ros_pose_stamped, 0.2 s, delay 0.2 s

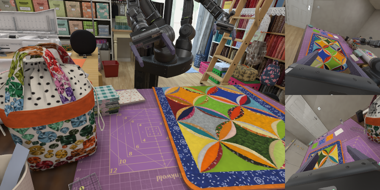R 251 -604 243, 76 -47 -44, -63 -69 -35, 110. L 352 49 281, 28 -89 -36, -91 -36 21, 110. Camera 529 -1100 375, -49 74 -46, 82 57 5
right_pose: {position: {x: 0.2510, y: -0.6040, z: 0.2429}, orientation: {x: 0.753, y: -0.391, z: 0.527, w: 0.039}}
right_gripper: {position: 0.1100}
left_pose: {position: {x: 0.3520, y: 0.0489, z: 0.2814}, orientation: {x: 0.713, y: -0.413, z: 0.416, w: 0.384}}
left_gripper: {position: 0.1100}

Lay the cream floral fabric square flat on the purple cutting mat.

right_pose: {position: {x: 0.2344, y: -0.6278, z: 0.2114}, orientation: {x: 0.708, y: -0.525, z: 0.466, w: 0.073}}
right_gripper: {position: 0.1000}
left_pose: {position: {x: 0.3519, y: 0.0489, z: 0.2814}, orientation: {x: 0.713, y: -0.413, z: 0.416, w: 0.385}}
